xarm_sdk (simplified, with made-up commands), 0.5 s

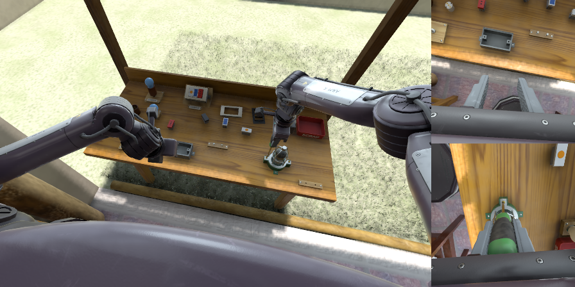R 599 -126 180, 0 0 -100, 100 3 0, 29. L 421 239 274, 42 4 -91, 10 -99 0, 44. Base. Head 11 57. Camera 125 16 843, 52 11 -84, 20 -98 0
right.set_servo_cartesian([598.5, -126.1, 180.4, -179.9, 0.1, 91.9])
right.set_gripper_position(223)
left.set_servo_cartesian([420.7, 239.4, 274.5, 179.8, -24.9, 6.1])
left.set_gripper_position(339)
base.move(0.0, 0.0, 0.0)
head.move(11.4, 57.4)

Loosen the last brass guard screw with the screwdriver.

right.set_servo_cartesian([599.2, -126.2, 180.6, -180.2, 0.1, 36.1])
right.set_gripper_position(2)
left.set_servo_cartesian([420.7, 239.2, 274.3, 179.9, -24.9, 6.1])
